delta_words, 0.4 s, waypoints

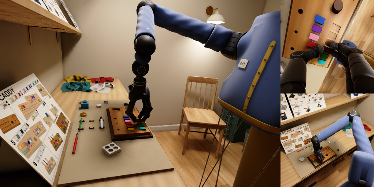R 20 363 756, 4 99 14, 83 -11 55, 20, tips 0 -22 176, 15 18 177, -15 23 178. Base. Camera 1237, 2 30 96, 100 -8 0

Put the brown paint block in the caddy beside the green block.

R right 2 down 6 near 3 close 2t500502500i500501501m500496499 B500500499
